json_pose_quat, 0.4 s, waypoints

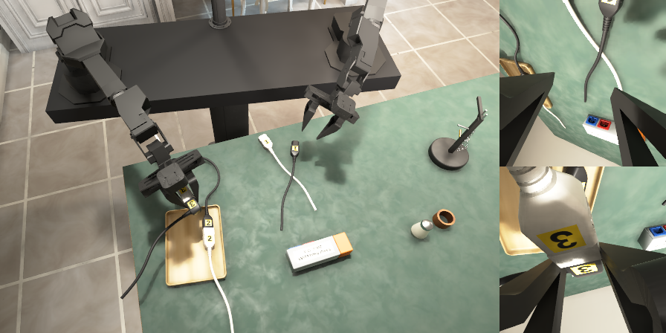R 619 -130 944, 43 32 -84, -41 90 13, 25. L 452 202 939, 31 -51 -80, 41 83 -38, 46. Camera 967 -32 1644, -52 6 -85, 13 99 -1
{"right": {"position": [0.619, -0.130, 0.944], "rotation": [0.253, -0.185, 0.942, 0.118], "gripper": 0.025}, "left": {"position": [0.452, 0.202, 0.939], "rotation": [0.207, 0.166, 0.934, -0.238], "gripper": 0.046}}

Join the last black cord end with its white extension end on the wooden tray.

{"right": {"position": [0.674, -0.175, 0.905], "rotation": [0.298, -0.032, 0.954, 0.023], "gripper": 0.021}, "left": {"position": [0.429, 0.186, 0.902], "rotation": [0.056, 0.137, 0.987, -0.066]}}
